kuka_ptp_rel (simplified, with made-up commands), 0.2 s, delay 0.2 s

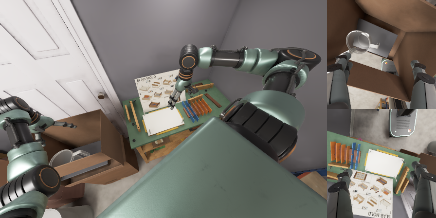R joints -2 90 131 89 -88 -49, 359 -373 1239, 0 0 -100, 0 100 0, 126, tips 0 -75 146, 12 74 147, -12 74 147. L joints 52 0 53 0 -106 90, 656 237 1130, 0 0 -100, 0 -100 0, 126, tips 0 75 145, 12 -74 147, -12 -74 147. Torso joints 933. Base. Camera 111 -48 1686, 46 -38 -80, -63 -77 0

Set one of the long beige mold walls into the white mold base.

R: PTP_REL {A1 -0.30, A2 -0.53, A3 -1.40, A4 -0.76, A5 0.98, A6 1.61}
R: GRIP(120.3)
R: SET_thumb({thumb_x 0.0, thumb_y 9.0, thumb_z 0.0})
R: SET_index({index_x 0.0, index_y -9.0, index_z 0.0})
R: SET_middle({middle_x 0.0, middle_y -9.0, middle_z 0.0})
L: PTP_REL {A1 0.04, A2 -0.03, A3 -0.08, A4 -0.03, A5 0.03, A6 0.01}
